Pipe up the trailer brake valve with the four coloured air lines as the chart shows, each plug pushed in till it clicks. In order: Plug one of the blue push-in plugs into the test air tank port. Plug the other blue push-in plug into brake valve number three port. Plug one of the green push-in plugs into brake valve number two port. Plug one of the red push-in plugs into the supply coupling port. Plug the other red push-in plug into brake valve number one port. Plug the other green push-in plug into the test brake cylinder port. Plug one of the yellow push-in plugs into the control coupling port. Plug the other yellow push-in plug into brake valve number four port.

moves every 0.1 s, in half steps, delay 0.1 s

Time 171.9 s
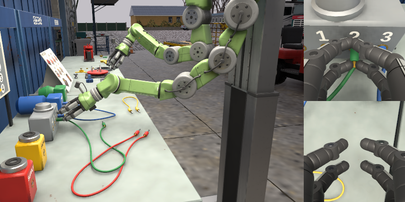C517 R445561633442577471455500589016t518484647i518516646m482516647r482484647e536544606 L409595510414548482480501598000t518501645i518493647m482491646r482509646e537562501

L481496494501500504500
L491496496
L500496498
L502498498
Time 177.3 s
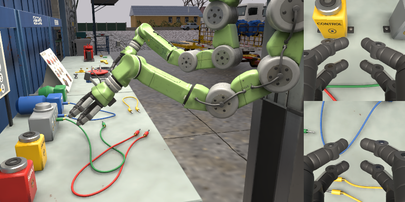C517 R459562574443577471455500589016t518484647i518516646m482516647r482484647e550544547 L440578455424563484480500598016t518516646i518484647m482484647r482517647e558561442

hold
hold
hold
hold
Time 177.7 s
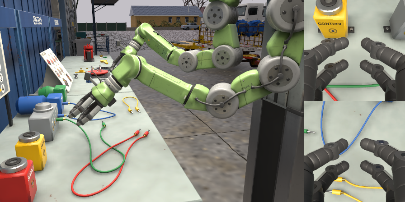C517 R459561573443577472455500589016t518484647i518516646m482516647r482484647e550544547 L441578453424563484480500598016t518516646i518484647m482484647r482517647e559561442

hold
L502498500500502500500
L511498498500510500500
L519498498498522500500
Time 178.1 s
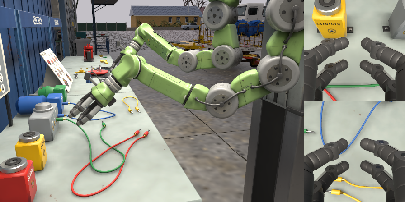C517 R459562574443577471455500589016t518484647i518516646m482516647r482484647e550544547 L441578454424563487483500599016t518516646i518484647m482484647r482517647e560561441

L525498499497536497500
L530498502497548497500
L532496503497552497500
L532498503497552495500
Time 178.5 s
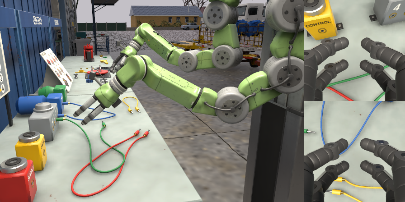C517 R459562573443577471455500589016t518484647i518516646m482516647r482484647e550544547 L447578456425565510515503599016t518516646i518484647m482484647r482517647e565564436

L532496505497552495500
L530498504497552497500
L530496504497554497500
L532496505497554495500
